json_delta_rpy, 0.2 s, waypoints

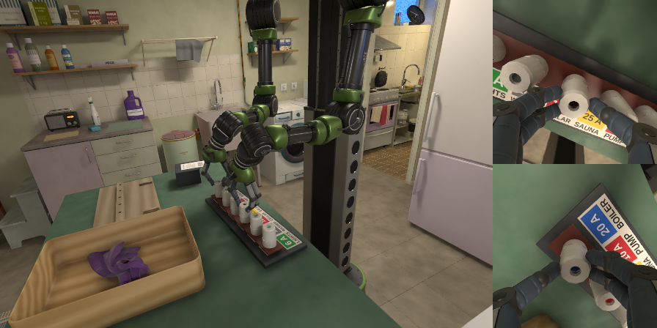R 461 -100 98, -1 1 -100, -71 70 2, 28, tips 0 -24 144, 12 21 146, -12 22 146. L 491 102 98, 0 1 -100, 20 -98 -1, 28, tips 0 23 145, 12 -22 146, -12 -22 146. Base. Camera 902 686 529, -55 -74 -38, -78 62 -7

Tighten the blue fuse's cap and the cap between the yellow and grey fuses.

{"right": {"position": {"x": 0.6, "y": 0.0, "z": 1.2}, "rotation": {"roll": -0.9, "pitch": -0.5, "yaw": -41.0}, "grip": 0.11, "thumb": {"thumb_x": 0.0, "thumb_y": 1.1, "thumb_z": -0.6}, "index": {"index_x": 0.0, "index_y": -0.9, "index_z": -0.4}, "middle": {"middle_x": 0.0, "middle_y": -1.0, "middle_z": -0.4}}, "left": {"position": {"x": 1.0, "y": -0.6, "z": 1.4}, "rotation": {"roll": -0.8, "pitch": -0.1, "yaw": -41.2}, "grip": 0.11, "thumb": {"thumb_x": 0.0, "thumb_y": -1.5, "thumb_z": -0.5}, "index": {"index_x": 0.0, "index_y": 1.2, "index_z": -0.5}, "middle": {"middle_x": 0.0, "middle_y": 1.0, "middle_z": -0.5}}, "base": {"forward": 0.3, "left": 0.4, "turn_left": 0.0}}
